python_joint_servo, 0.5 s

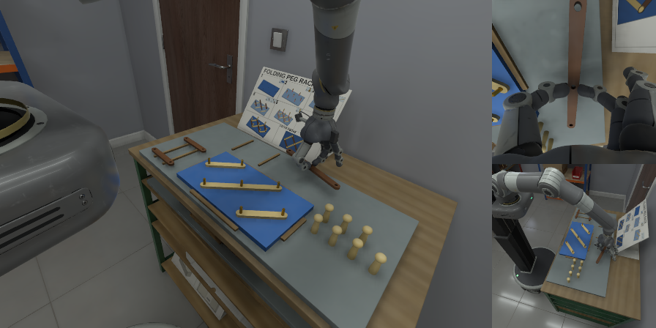R joints 24 70 25 70 -48 52 19, 729 -120 65, 3 -1 -100, 92 -40 4, 12, tips 0 -20 158, 30 96 176, 0 16 160, -30 102 174. Torso joints 925. Base. Camera 67 -306 493, 69 46 -56, 59 -80 6
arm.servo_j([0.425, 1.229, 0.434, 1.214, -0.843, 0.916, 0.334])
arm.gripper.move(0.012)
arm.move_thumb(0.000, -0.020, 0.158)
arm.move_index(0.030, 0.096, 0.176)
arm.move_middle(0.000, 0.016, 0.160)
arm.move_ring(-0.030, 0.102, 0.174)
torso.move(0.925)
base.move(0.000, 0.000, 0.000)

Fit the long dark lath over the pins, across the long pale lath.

arm.servo_j([0.406, 0.995, 0.393, 1.601, -0.784, 0.751, 0.772])
arm.gripper.move(0.000)
arm.move_thumb(0.000, -0.012, 0.154)
arm.move_index(0.030, 0.095, 0.177)
arm.move_middle(0.000, 0.004, 0.154)
arm.move_ring(-0.030, 0.099, 0.175)
base.move(0.000, 0.000, -0.001)
